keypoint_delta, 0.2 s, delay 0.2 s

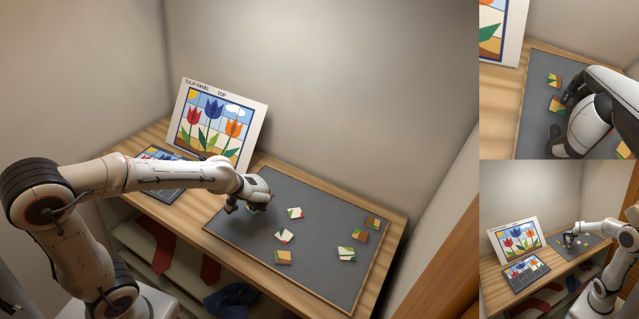R 44 809 758, -9 99 14, 85 0 53, 30, tips 23 31 157, 23 102 158, 9 62 105, -14 57 94, -30 55 84. Base. Camera 858, 2 62 78, 100 -4 0

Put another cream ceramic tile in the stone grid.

R549499472506502517528501484t500500500i500500500m500500500r500500500l500500500
